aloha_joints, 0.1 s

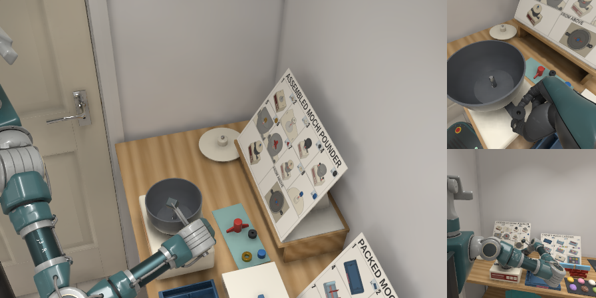R joints -17 64 18 105 96 -73 -1, 392 -337 149, -31 44 -84, 94 28 -20, 11, tips 15 29 124, 15 64 125, 6 45 62, -10 43 56, -22 41 51. Torso joints 799. Base. Camera -43 -1171 1449, 39 58 -71, 85 -53 3
[-0.303, 1.119, 0.318, 1.830, 1.679, -1.273, -0.013, 0.11, 0.015, 0.029, 0.124, 0.015, 0.064, 0.125, 0.006, 0.045, 0.062, -0.010, 0.043, 0.056, -0.022, 0.041, 0.051, 0.799, 0.000, 0.000, 0.000]

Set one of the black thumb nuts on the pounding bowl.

[-0.304, 1.113, 0.320, 1.829, 1.675, -1.267, -0.018, 0.00, 0.017, 0.048, 0.118, 0.019, 0.045, 0.118, 0.006, 0.045, 0.062, -0.010, 0.043, 0.055, -0.021, 0.041, 0.051, 0.799, 0.000, 0.000, 0.000]
